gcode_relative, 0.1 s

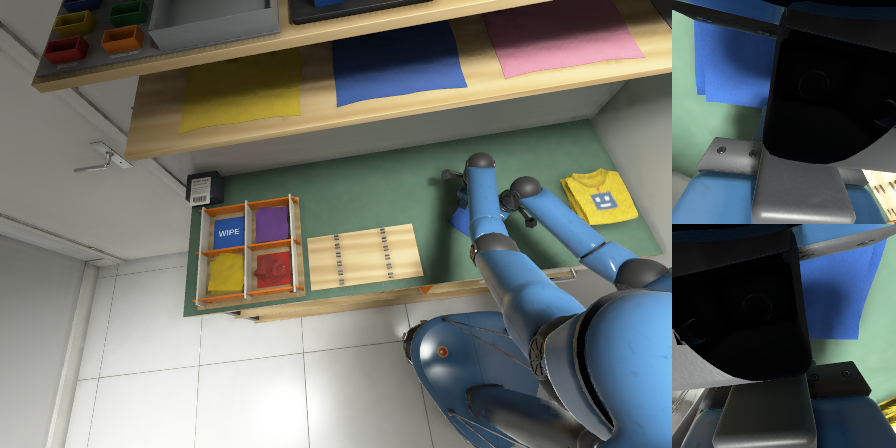R 506 4 15, 8 8 -99, 72 -70 0, 21. L 569 68 15, -7 -7 -99, -72 69 0, 20. Base. Camera 114 458 1044, 39 7 -92, -8 -99 -11

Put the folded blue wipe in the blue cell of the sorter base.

T1 G91 G1 X0.1 Y0.0 Z-0.5 A0.0 B0.0 C0.0 S16.7
T2 G91 G1 X0.4 Y-0.3 Z-0.5 A0.0 B0.0 C0.0 S15.8
